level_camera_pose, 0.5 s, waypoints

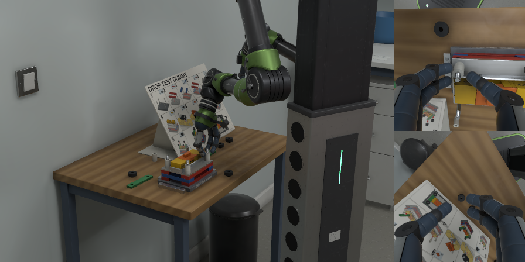R 193 637 2275, -1 100 0, 38 0 -92, 22, tips 0 -20 146, 12 19 146, -12 19 147. L 31 753 1912, 3 100 9, -61 9 -79, 21, tips 0 19 145, 12 -18 146, -12 -18 147. Base. Camera 848, 0 34 94, 100 0 0
R548659819499600500538500408022t500500500i500500500m500500500 L508688728503600509439509421021t500500500i500500500m500500500 B500500500

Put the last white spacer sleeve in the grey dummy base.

Ri500500499 L497666743506599510412510453027t500503500i500497500m500497500
